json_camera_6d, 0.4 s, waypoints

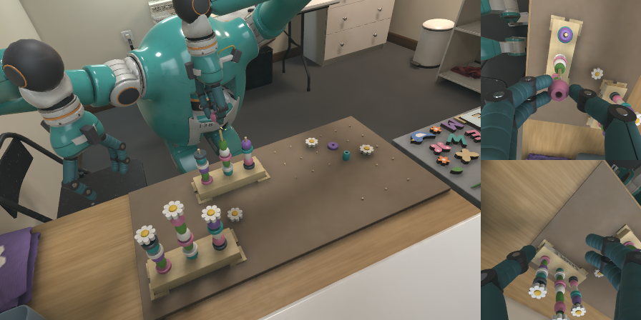R -267 38 566, 12 74 66, 40 -65 65, 60, tips 0 -39 145, 12 38 147, -12 38 146. L -56 -105 660, 12 75 65, 48 53 -70, 19, tips 0 17 146, 12 -18 147, -12 -19 147. Base. Camera 581, -12 -75 -65
{"right": {"position": [-0.267, 0.038, 0.566], "rotation": [-0.910, -0.186, 0.371, 0.398, -0.645, 0.652], "gripper": 0.060, "thumb": [0.000, -0.039, 0.145], "index": [0.012, 0.038, 0.147], "middle": [-0.012, 0.038, 0.146]}, "left": {"position": [-0.056, -0.105, 0.660], "rotation": [0.869, -0.397, 0.296, 0.481, 0.531, -0.698], "gripper": 0.019, "thumb": [0.000, 0.017, 0.146], "index": [0.012, -0.018, 0.147], "middle": [-0.012, -0.019, 0.147]}, "base": [0.000, 0.000, 0.000]}

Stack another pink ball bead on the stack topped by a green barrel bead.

{"right": {"position": [-0.267, 0.038, 0.566], "rotation": [-0.910, -0.186, 0.371, 0.398, -0.645, 0.652], "gripper": 0.060, "thumb": [0.000, -0.039, 0.145], "index": [0.012, 0.038, 0.147], "middle": [-0.012, 0.038, 0.147]}, "left": {"position": [-0.051, -0.092, 0.673], "rotation": [0.868, -0.397, 0.296, 0.481, 0.531, -0.698], "gripper": 0.004, "thumb": [0.000, 0.012, 0.144], "index": [0.012, -0.014, 0.146], "middle": [-0.012, -0.015, 0.146]}, "base": [0.000, 0.000, 0.000]}
